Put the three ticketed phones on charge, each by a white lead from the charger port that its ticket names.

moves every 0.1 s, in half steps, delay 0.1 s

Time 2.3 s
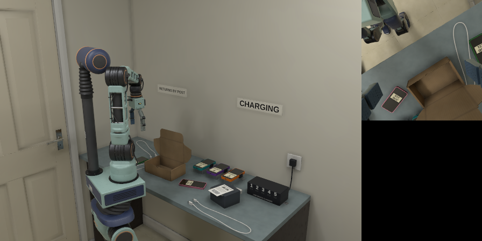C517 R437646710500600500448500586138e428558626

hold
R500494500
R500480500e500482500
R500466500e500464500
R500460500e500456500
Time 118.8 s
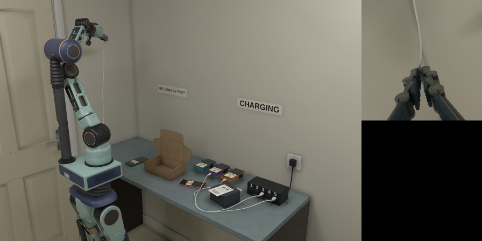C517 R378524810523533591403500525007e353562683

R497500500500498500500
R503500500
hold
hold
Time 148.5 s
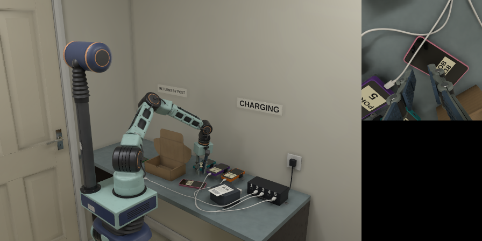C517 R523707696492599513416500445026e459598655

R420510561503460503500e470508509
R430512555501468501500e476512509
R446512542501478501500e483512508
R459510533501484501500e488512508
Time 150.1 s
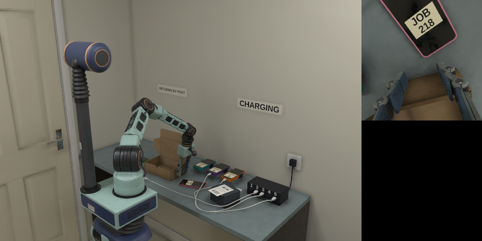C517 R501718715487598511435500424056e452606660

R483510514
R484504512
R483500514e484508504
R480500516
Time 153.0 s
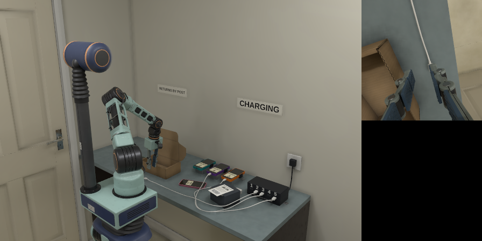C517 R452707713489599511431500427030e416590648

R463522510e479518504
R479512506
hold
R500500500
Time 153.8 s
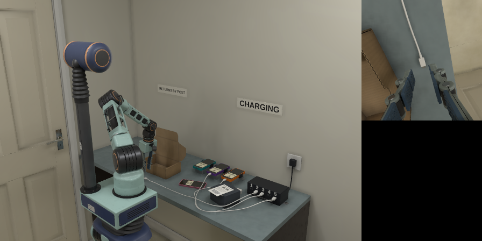C517 R447711715490599510431500428026e413592648

R496554501484504483500
R499552499486504485500
R501542499492504491500e483548514
R500536500496502496500
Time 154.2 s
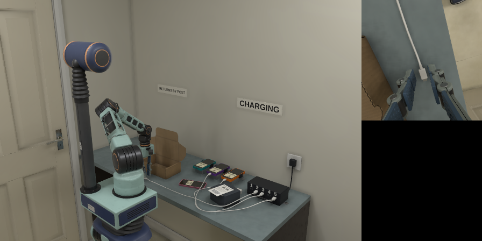C517 R446722715502600498429500430025e407607653

R500524500
R500514500
hold
hold
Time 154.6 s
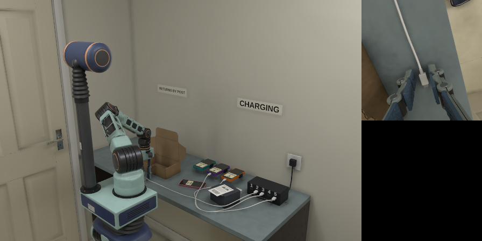C517 R446726715502600498429500430025e407610654

R500504500500500500475
hold
hold
hold
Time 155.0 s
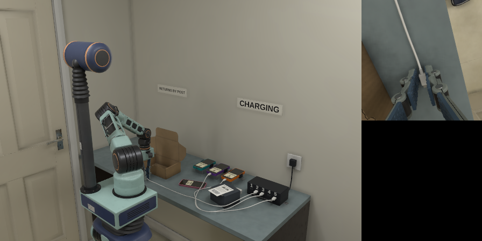C517 R446726715503600498429500430012e406610654

hold
hold
R503486494499504501500
R513462488500510500500
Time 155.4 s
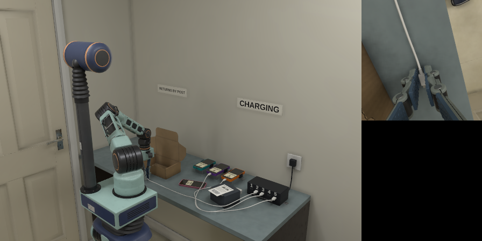C517 R446726715502600498428500430011e406610654

R532444475501518501500
R548442458501524501500e509450480
R565452444501532501500e510454482
R574470436501540501500e519462488
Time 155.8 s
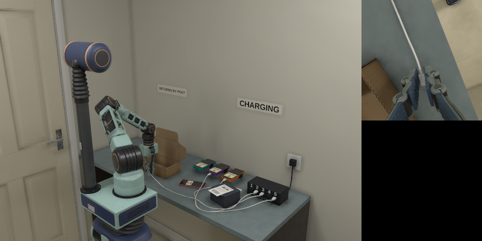C517 R456714706501600499417500445011e408598649

R581486437501548501500e528470495
R587496443503552500500e534482504
R590498459504556502500e538496514
R597500483506556500500
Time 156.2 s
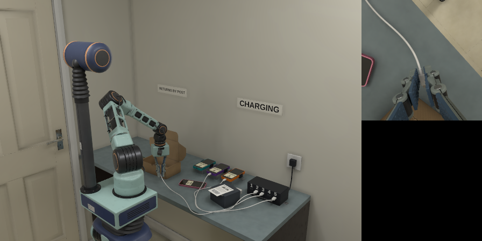C517 R472712694499600502403500475011e414594649

R602502506504556499500
R605502524504556499500
R599502536504556499500e554544534
R593502547506556497500e549550531
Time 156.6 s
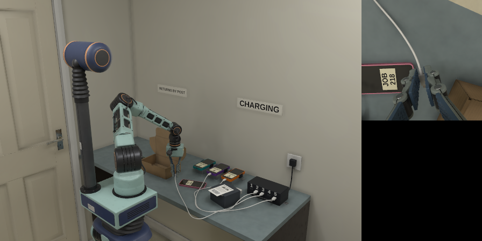C517 R494712696501600505402500518011e426598655

R583502562507554496500e549552528
R564504574506550497500e546556525
R550508579506544497500e540558522
R532516572504532496500e536552518
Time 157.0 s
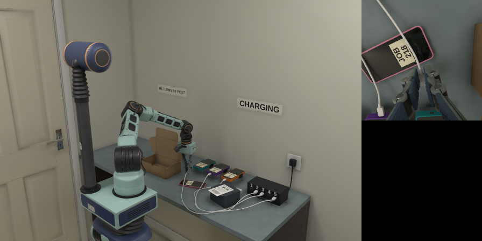C517 R511713710505600507416500555011e437610662

R521520557503524497500e529544511
R514520544504518499500e522540509
R509516527504510499500e513522505
Re504506502
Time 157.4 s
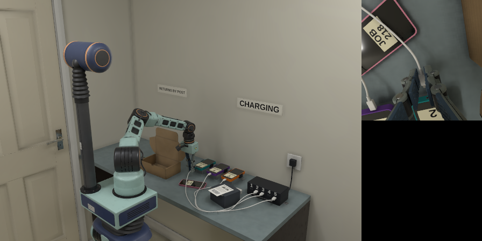C517 R516717722508599508427500568011e445622665

hold
hold
hold
R508500506
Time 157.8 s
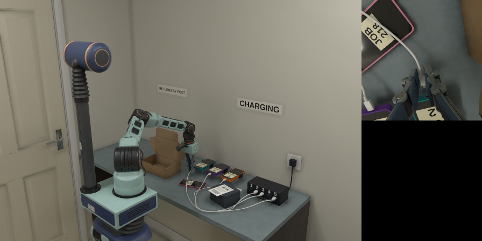C517 R516717722508599508427500568011e445622665

R515500510
R515502513
R512500513
R510500510
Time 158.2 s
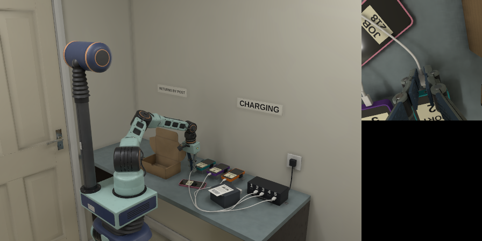C517 R519717725508599508427500568011e449624665

R507500507
R507500507
R505500509
R508498509
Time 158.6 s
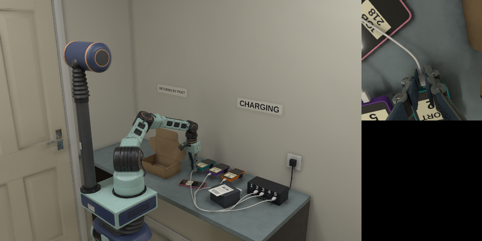C517 R520717726508599508427500568011e451625665

R510498510504500499500
R512498513
R514498515504502496500
R515498516
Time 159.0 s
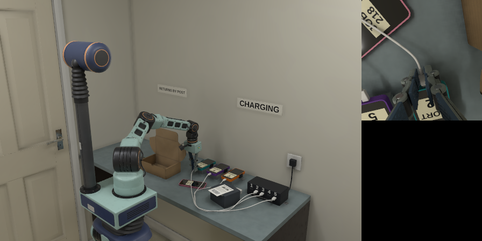C517 R521717727507599508427500569011e452626665

R512498513504500496500
R512498513
hold
hold
R510498510503500497500
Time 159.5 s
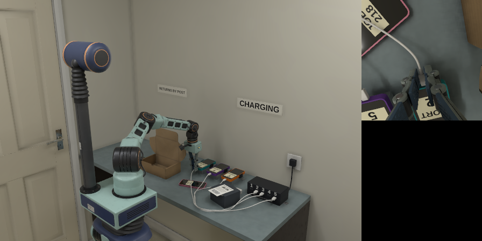C517 R521717727508599508427500569011e453626665

R505498506
R501500501501500499500
R499500499500500500500
hold
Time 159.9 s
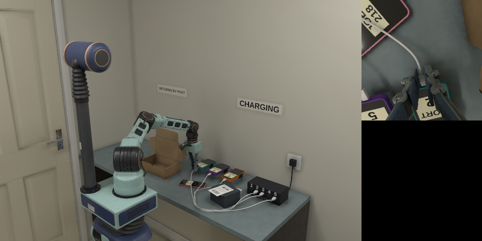C517 R521717727508599508427500569011e452625665

R499500499
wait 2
R499500499500500500511
R500500500
R500498500
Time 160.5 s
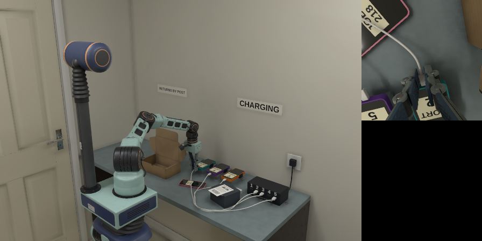C517 R520717727508599508427500569015e452625665

R501492499
R500464492e490480498
R499432482e482460495
R497410462e469436488
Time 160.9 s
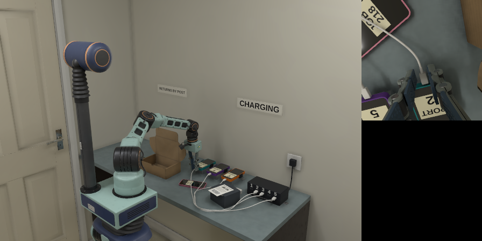C517 R521712726508599508427500569022e450620665

R496406440e461424482
R494412421
R493416411
R494428412497500500500
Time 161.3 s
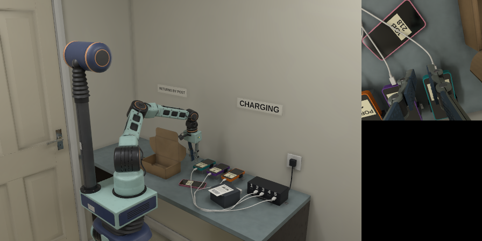C517 R520695714508599509427499569022e443607661

R495440419e467444471
R496456435
R497466450
R499482473
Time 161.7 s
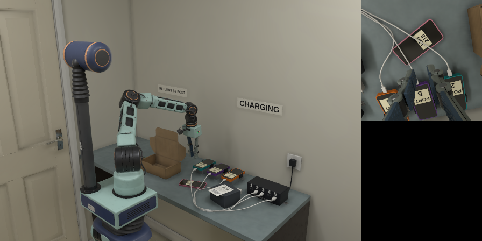C517 R518681695507599509427499569022e435592653

hold
R500502500
hold
hold
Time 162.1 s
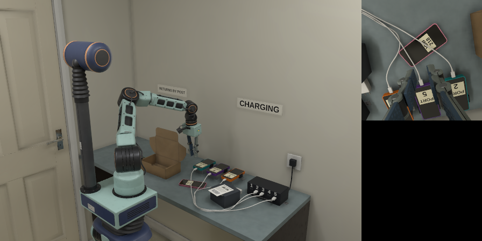C517 R518680693507599508427499569022e435591653

hold
hold
hold
hold
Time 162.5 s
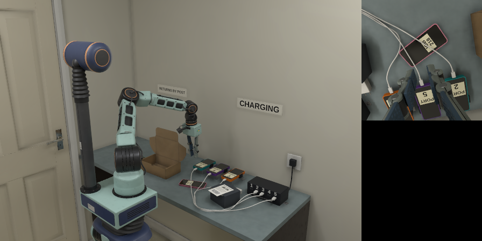C517 R518680693507599508427500569022e435591653

hold
hold
hold
hold
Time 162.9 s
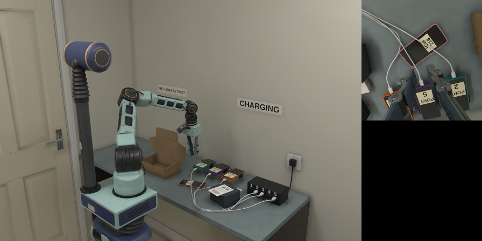C517 R518680693507599508428500569022e435591653

done
